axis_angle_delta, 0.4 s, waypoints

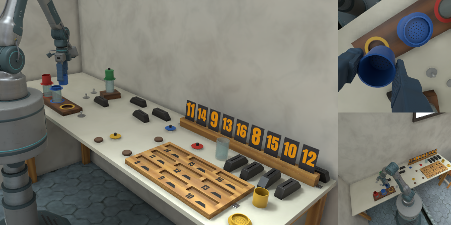R 371 234 181, 1 -1 -100, 64 76 0, 52. Base. Camera -262 -1631 740, 55 75 -37, 81 -58 3

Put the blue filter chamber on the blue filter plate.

position: -1.6 8.2 -0.8; rotation: 0.94 0.33 0.07 0.6; gripper: 4.9
base: 0.0 0.0 0.0
